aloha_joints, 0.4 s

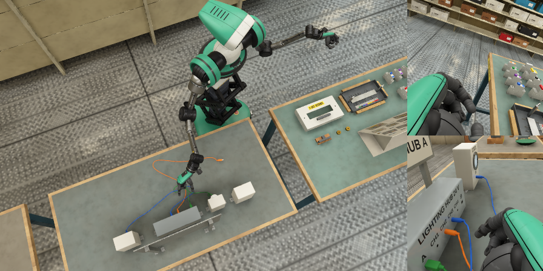R joints 8 36 32 84 -13 -68 100, 411 -748 106, 56 -35 -75, -44 -89 9, 44, tips 15 8 127, 14 90 127, 7 44 74, -10 40 66, -22 39 59. L joints 10 22 42 120 8 -76 73, 442 591 255, 82 1 -57, 0 -100 -2, 6, tips 18 -32 106, 18 -62 108, 6 -43 74, -10 -40 66, -22 -39 60. Torso joints 323. Base. Camera 755 -925 1948, -27 25 -93, 71 71 -1
[0.172, 0.381, 0.740, 2.089, 0.134, -1.321, 1.274, 0.07, 0.018, -0.032, 0.106, 0.018, -0.062, 0.108, 0.006, -0.043, 0.074, -0.010, -0.040, 0.066, -0.022, -0.039, 0.060, 0.142, 0.628, 0.563, 1.464, -0.230, -1.178, 1.745, 0.46, 0.015, 0.008, 0.127, 0.014, 0.090, 0.127, 0.007, 0.044, 0.074, -0.010, 0.040, 0.066, -0.022, 0.039, 0.059, 0.323, 0.000, 0.000, 0.000]

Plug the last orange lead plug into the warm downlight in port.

[0.172, 0.381, 0.740, 2.089, 0.134, -1.321, 1.274, 0.07, 0.018, -0.031, 0.106, 0.018, -0.063, 0.107, 0.007, -0.044, 0.074, -0.010, -0.040, 0.066, -0.021, -0.039, 0.059, 0.143, 0.627, 0.562, 1.463, -0.230, -1.178, 1.746, 0.74, 0.015, -0.013, 0.123, 0.015, 0.105, 0.124, 0.007, 0.044, 0.074, -0.010, 0.040, 0.066, -0.021, 0.040, 0.058, 0.323, 0.000, 0.000, 0.000]
